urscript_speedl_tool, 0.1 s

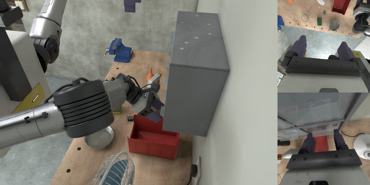R 72 580 537, 78 61 -16, -19 -1 -98, 56. L -22 262 792, 0 100 0, -20 0 -98, 94. Camera 908, 0 67 75, 100 0 0

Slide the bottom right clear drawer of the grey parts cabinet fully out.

speedl(in_tool([0.000, 0.001, 0.000, 0.00, 0.00, 0.00]), a=5) # right
rq_move(136) # right
speedl(in_tool([0.000, 0.001, 0.000, 0.00, 0.00, 0.00]), a=5) # left
rq_move(0) # left
